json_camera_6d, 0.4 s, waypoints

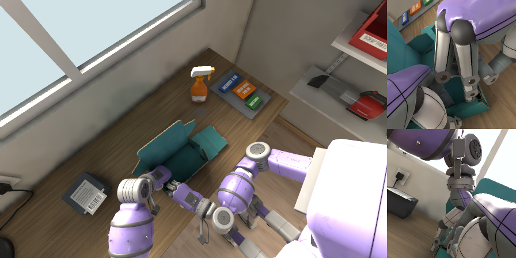R -95 237 661, -62 2 79, -57 -70 -43, 0, tips 21 44 80, 18 44 123, 6 43 75, -10 40 66. L -128 226 713, -15 54 83, -59 63 -51, 1, tips 15 -33 124, 17 -52 124, 7 -45 62, -10 -43 56. Base. Camera 1577, 1 -40 -92
{"right": {"position": [-0.095, 0.237, 0.661], "rotation": [-0.539, 0.717, -0.442, -0.573, -0.697, -0.432], "gripper": 0.000, "thumb": [0.021, 0.044, 0.080], "index": [0.018, 0.044, 0.123], "middle": [0.006, 0.043, 0.075], "ring": [-0.010, 0.040, 0.066]}, "left": {"position": [-0.128, 0.226, 0.713], "rotation": [0.796, 0.564, -0.220, -0.586, 0.626, -0.515], "gripper": 0.001, "thumb": [0.015, -0.033, 0.124], "index": [0.017, -0.052, 0.124], "middle": [0.007, -0.045, 0.062], "ring": [-0.010, -0.043, 0.056]}, "base": [0.000, 0.000, 0.000]}

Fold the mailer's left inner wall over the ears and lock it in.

{"right": {"position": [-0.072, 0.256, 0.650], "rotation": [-0.538, 0.718, -0.441, -0.578, -0.695, -0.427], "gripper": 0.000, "thumb": [0.021, 0.044, 0.080], "index": [0.018, 0.044, 0.123], "middle": [0.006, 0.043, 0.074], "ring": [-0.010, 0.040, 0.066]}, "left": {"position": [-0.127, 0.227, 0.717], "rotation": [0.796, 0.563, -0.224, -0.587, 0.626, -0.513], "gripper": 0.000, "thumb": [0.021, -0.054, 0.116], "index": [0.019, -0.042, 0.119], "middle": [0.006, -0.045, 0.063], "ring": [-0.010, -0.043, 0.057]}, "base": [0.000, 0.000, 0.000]}
